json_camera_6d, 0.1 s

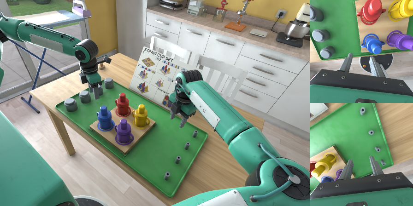R 97 76 707, -10 73 67, 62 57 -53, 48. L -283 -46 766, -10 74 67, 61 57 -55, 48. Base. Camera 721, 10 -73 -67
{"right": {"position": [0.097, 0.076, 0.707], "rotation": [0.775, -0.366, 0.516, 0.624, 0.573, -0.532], "gripper": 0.048}, "left": {"position": [-0.283, -0.046, 0.766], "rotation": [0.790, -0.350, 0.503, 0.606, 0.575, -0.550], "gripper": 0.048}, "base": [0.000, 0.000, 0.000]}

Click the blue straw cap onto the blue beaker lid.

{"right": {"position": [0.097, 0.076, 0.707], "rotation": [0.775, -0.366, 0.515, 0.624, 0.573, -0.532], "gripper": 0.048}, "left": {"position": [-0.310, -0.060, 0.781], "rotation": [0.790, -0.349, 0.504, 0.605, 0.578, -0.548], "gripper": 0.048}, "base": [0.000, 0.000, 0.000]}
